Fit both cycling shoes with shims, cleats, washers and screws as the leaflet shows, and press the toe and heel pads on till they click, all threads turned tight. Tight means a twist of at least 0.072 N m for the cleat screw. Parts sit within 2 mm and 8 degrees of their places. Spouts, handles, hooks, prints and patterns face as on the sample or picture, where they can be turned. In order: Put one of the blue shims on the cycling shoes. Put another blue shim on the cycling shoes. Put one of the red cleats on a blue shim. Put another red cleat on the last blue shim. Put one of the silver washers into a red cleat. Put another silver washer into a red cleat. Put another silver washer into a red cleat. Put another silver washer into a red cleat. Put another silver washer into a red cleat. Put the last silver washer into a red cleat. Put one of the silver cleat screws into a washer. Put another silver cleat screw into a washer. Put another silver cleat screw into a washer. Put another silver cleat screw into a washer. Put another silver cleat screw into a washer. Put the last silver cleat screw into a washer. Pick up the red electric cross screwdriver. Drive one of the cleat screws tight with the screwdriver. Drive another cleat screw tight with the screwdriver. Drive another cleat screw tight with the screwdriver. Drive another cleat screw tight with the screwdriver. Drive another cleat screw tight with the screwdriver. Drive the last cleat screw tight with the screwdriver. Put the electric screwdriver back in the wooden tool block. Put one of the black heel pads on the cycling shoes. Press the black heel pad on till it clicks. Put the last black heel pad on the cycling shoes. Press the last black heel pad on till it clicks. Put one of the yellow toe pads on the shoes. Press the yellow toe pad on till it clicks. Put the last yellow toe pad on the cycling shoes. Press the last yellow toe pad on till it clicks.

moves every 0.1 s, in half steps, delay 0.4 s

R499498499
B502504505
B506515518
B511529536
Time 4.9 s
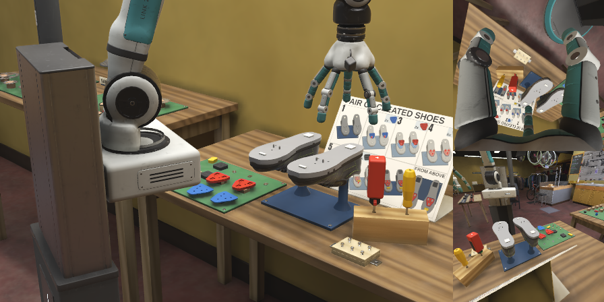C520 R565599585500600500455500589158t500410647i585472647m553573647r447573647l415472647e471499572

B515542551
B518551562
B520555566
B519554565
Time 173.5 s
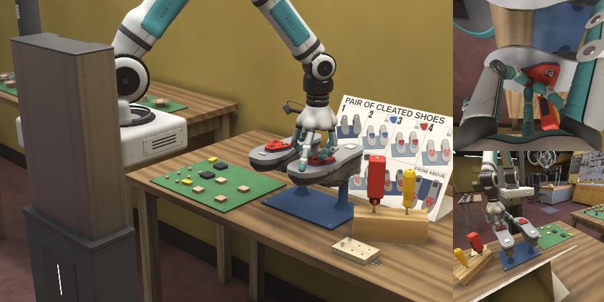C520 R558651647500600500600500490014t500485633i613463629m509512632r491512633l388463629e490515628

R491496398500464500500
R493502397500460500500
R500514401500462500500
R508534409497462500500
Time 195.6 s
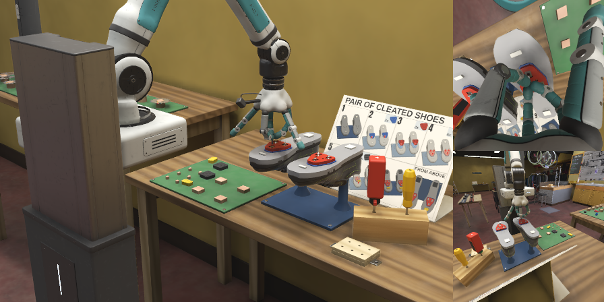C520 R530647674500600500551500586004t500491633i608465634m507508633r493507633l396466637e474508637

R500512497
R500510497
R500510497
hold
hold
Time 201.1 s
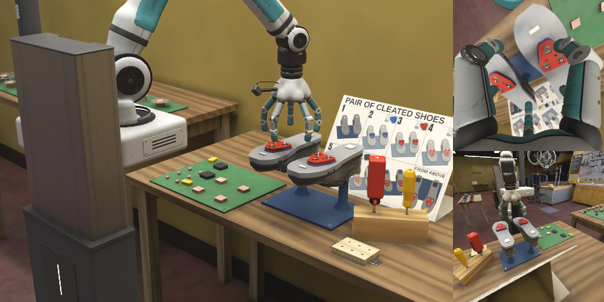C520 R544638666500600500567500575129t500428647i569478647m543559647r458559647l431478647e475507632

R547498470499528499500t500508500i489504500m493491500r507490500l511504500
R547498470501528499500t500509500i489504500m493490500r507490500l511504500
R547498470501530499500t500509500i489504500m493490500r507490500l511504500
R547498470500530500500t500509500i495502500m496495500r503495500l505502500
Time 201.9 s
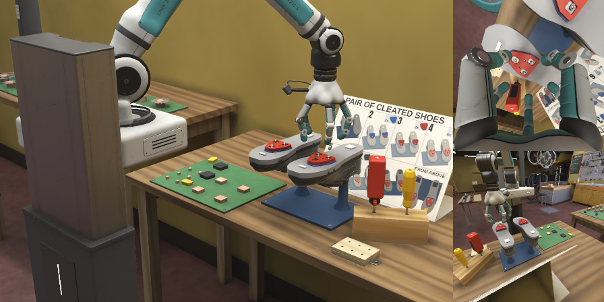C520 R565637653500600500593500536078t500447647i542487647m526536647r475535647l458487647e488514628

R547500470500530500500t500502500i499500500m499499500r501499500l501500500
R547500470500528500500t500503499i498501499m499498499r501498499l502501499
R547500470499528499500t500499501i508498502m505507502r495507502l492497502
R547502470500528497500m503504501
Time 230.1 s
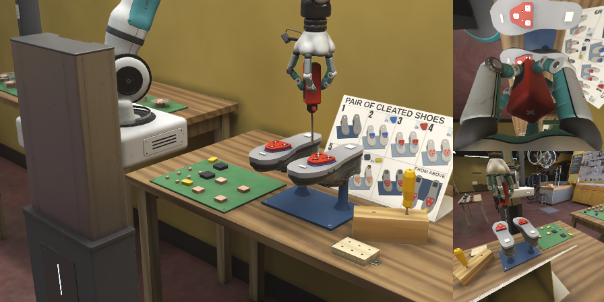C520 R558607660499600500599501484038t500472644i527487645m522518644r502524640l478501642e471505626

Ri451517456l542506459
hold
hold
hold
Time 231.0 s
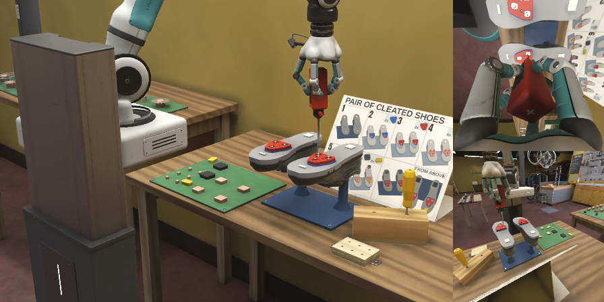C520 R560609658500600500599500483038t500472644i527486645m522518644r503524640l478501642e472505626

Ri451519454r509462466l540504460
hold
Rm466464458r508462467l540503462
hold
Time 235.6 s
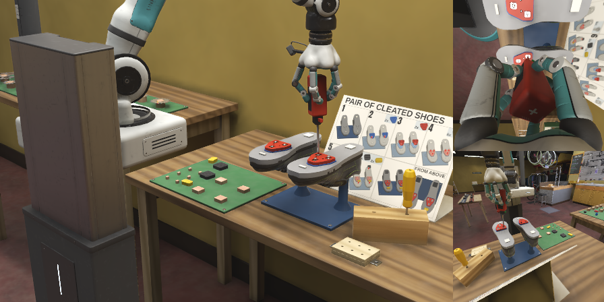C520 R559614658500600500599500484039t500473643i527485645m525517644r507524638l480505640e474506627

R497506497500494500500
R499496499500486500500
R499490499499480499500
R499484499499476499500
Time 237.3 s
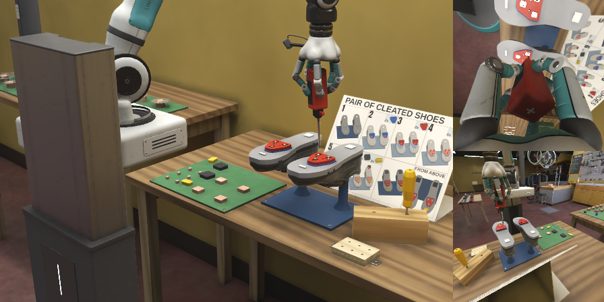C520 R560609657500600500600500499038t500472644i527485645m523517644r505524639l479503641e473505626

R504496490
hold
R499496499
hold
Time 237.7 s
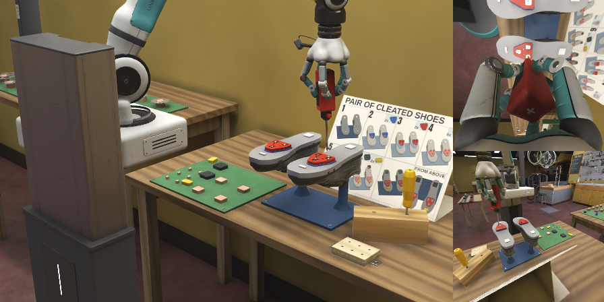C520 R565609653500600500599500484038t500472644i527485645m523517644r505524639l479503641e475506625

hold
hold
Ri451519455m467464458r509462466l541503460
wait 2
R496504499
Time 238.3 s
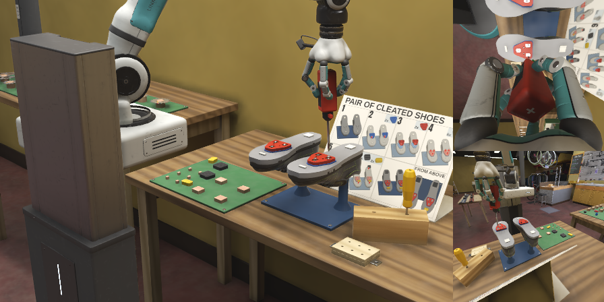C520 R565609653500600500599500483038t500472644i527485645m523517644r505524639l479503641e476506625

R496512499
R497516500
R499514499
R499512499
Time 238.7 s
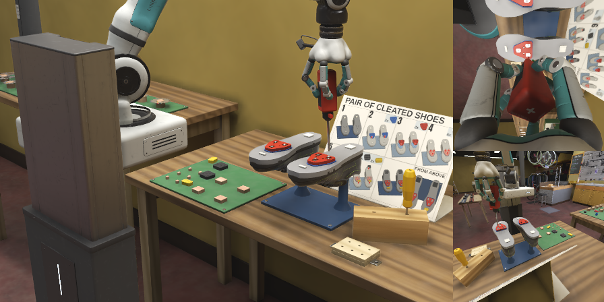C520 R565610653500600500599500483038t500472644i527485645m524517644r505524639l479504641e476506625

R497514497
R499518499
R499522499l540503462
R499522496i451523453m463467456r505461467l541497464
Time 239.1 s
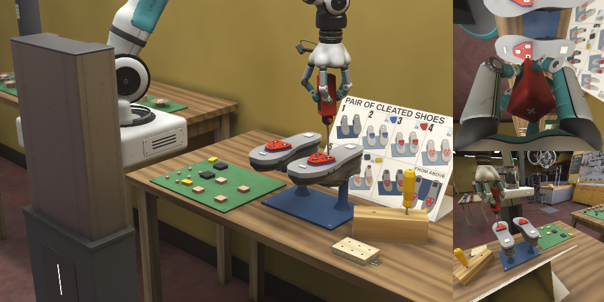C520 R565612653500600500599500483039t500472644i527485645m524517644r506524639l479504641e477507626

hold
hold
R500522497
hold
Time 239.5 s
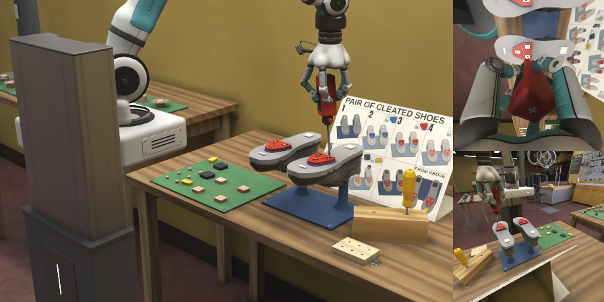C520 R565613653500600500599500483039t500472644i527484645m525516644r507524638l480505640e477507626

hold
R499522496
hold
hold
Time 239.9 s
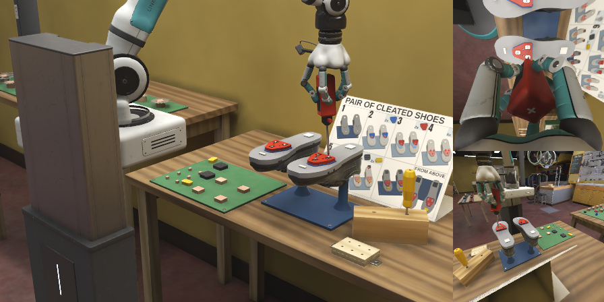C520 R565613653500600501599500483038t500472644i527485645m524516643r506523638l480504640e477507626

hold
R499522496
R499522499
hold
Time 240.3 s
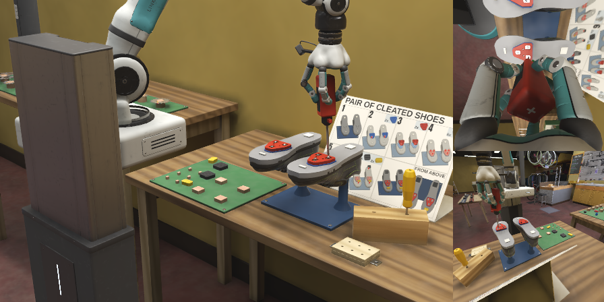C520 R565613653500600501599500483038t500472644i527485645m524516643r506523638l480504640e477507626

hold
R499522496
hold
hold
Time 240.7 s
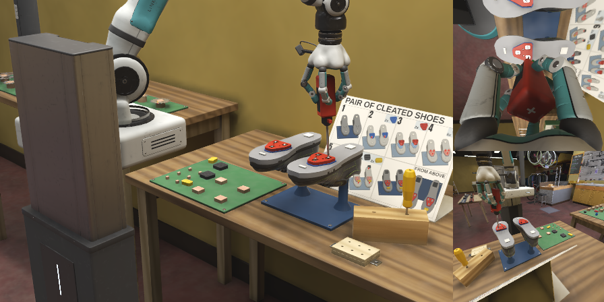C520 R565613653500600501599500483038t500472644i527485645m524517643r506523638l480504640e477507626

R501520496
R499520496
hold
hold
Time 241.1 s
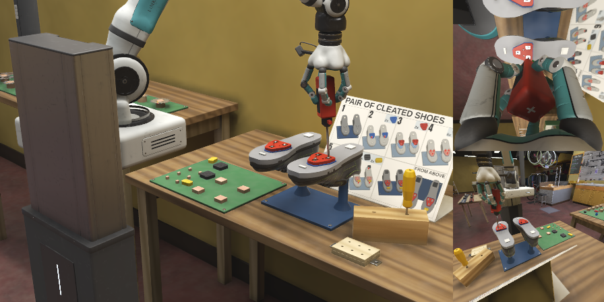C520 R565614653500600500599500483038t500471644i527485645m523517643r506523638l480504640e477507626

hold
hold
hold
hold
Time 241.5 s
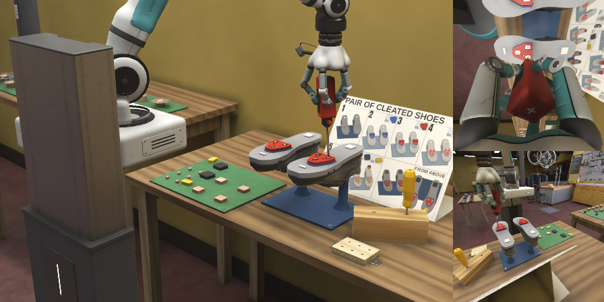C520 R565614653500600501599500483038t500471644i527485645m523517643r506523638l480505640e477507626

hold
hold
R497518497
hold
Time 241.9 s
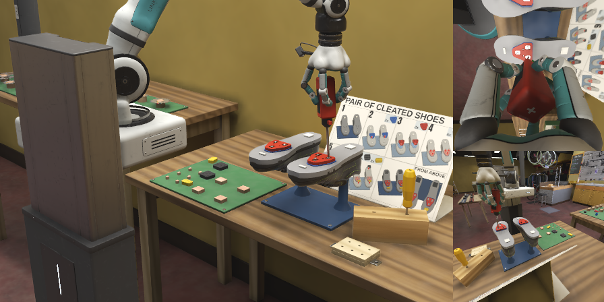C520 R565614653500600500599500483038t500471644i527485645m523517643r506523638l480505640e478507626

hold
R496516493499504499500m463467457l540494465
hold
R497516494
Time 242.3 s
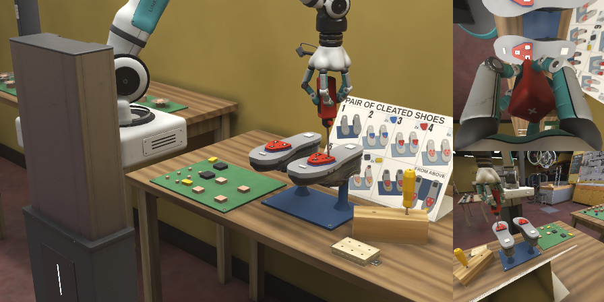C520 R565614653500600501599500484039t500472643i527484645m525516643r508523637l481506640e478507626

hold
R497506497500496500500
R499496499500488500500
R499490499500480497500
R499484499500476497500
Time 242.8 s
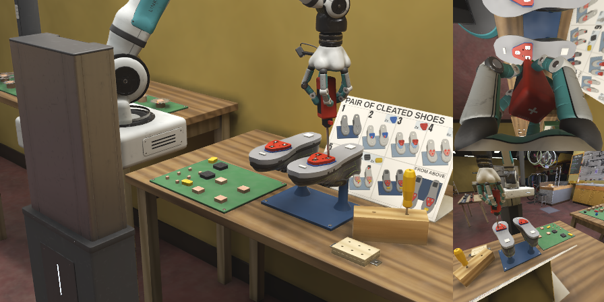C520 R565614653500600500599500484039t500472643i527484645m525516643r508523637l481506640e478507626

R499474499500482497500i452521454m465466458l541497463
R499470499501490499500
R499478499501494499500m466465458l542498461
hold
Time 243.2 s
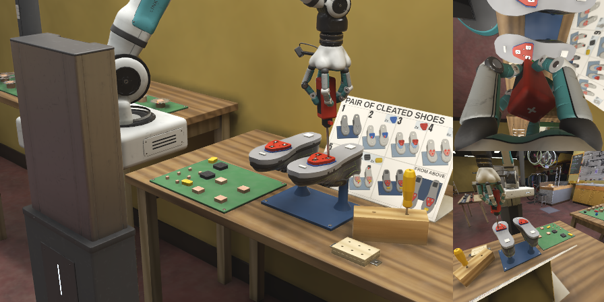C520 R565614653499600500600501496038t500471644i527485645m523517644r506523638l479504641e477507626

hold
hold
R489496494500506500500
R477496492500512500500i451520454m467465458r507462467l541499461
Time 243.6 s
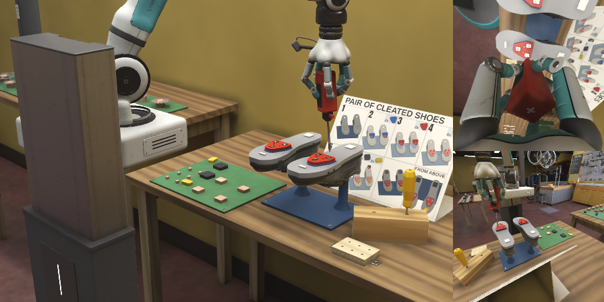C520 R565609653500600500600500503038t500471644i527485645m523517644r506523638l479504641e475506625

R465496487500520500500
R458498483500526500500
R462496485500524500500
R475496489501516501500
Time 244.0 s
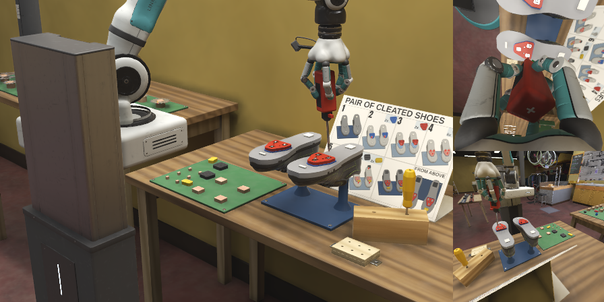C520 R564609653500600500600500501038t500471644i527485645m523517644r506523638l479504641e475506625

R487498496
R494498497l541500461
hold
hold
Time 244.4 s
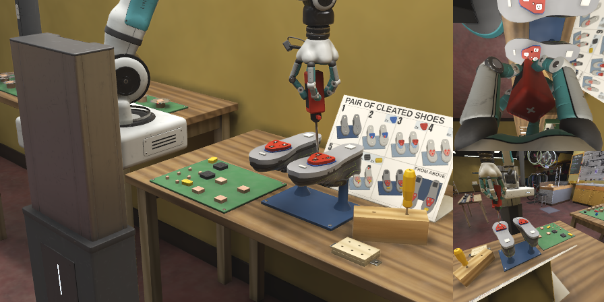C520 R556609650500600500599500484038t500471644i527485645m523517644r506523638l479505641e468503623

Rm468464459r507463468l541501461
hold
hold
R499504499
R497512497
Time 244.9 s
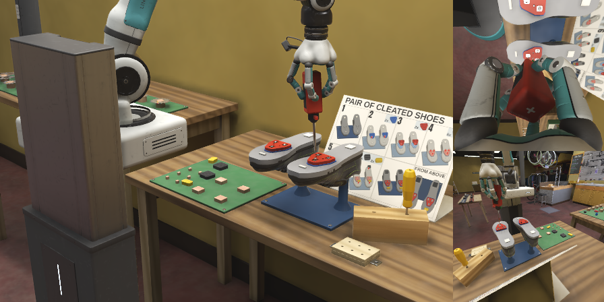C520 R555609650500600500599500483038t500471644i527485645m523517644r506523638l480505641e467502623

R497516497i451519455
R500512497
R499512499
R499512499
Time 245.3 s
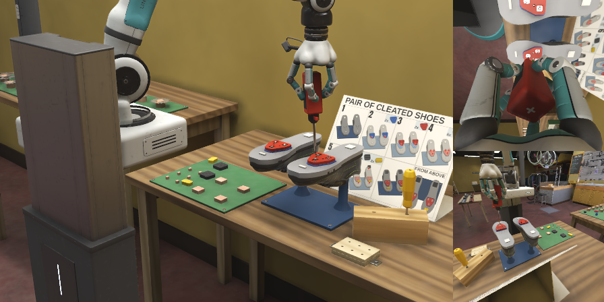C520 R555610650500600500599500483038t500471644i527485645m523517644r507523638l480505641e468503623

R499514499
R499518499t499537473l540502462
hold
Ri452523453m463467457r504462469l540495465
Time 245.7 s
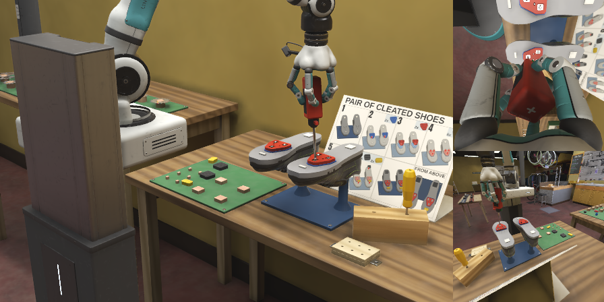C520 R555613650500600500599500483038t500471644i527484645m524517643r507523638l480505640e469503623

R500516497
hold
R499518496
hold
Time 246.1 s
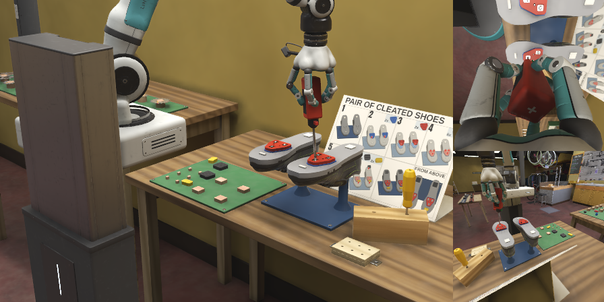C520 R555613650500600500599500483038t500472644i527484645m524516643r508523637l480506640e469503623

hold
R500518497499502501500
hold
hold
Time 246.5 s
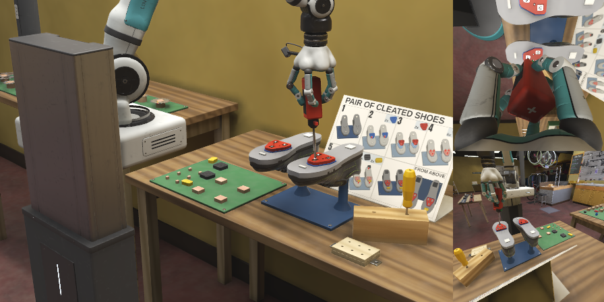C520 R555614650500600500599500483038t500472644i527485645m524517643r507523637l480505640e469503623

R499518496
hold
hold
R497518497
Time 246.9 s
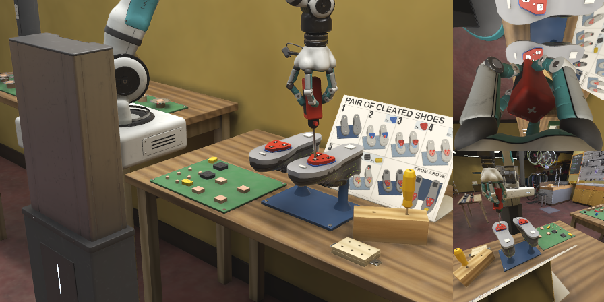C520 R555614650500600500598500482038t500472644i527485645m524517643r507523638l480505640e470503623

hold
R499518496
hold
R499518496
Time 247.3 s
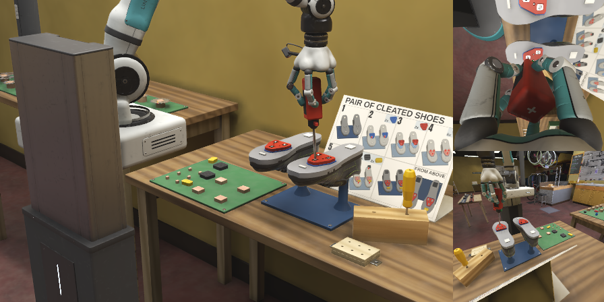C520 R555614650500600500598500482038t500472644i527485645m524517643r507523637l480505640e470503623

hold
hold
R499520496
hold
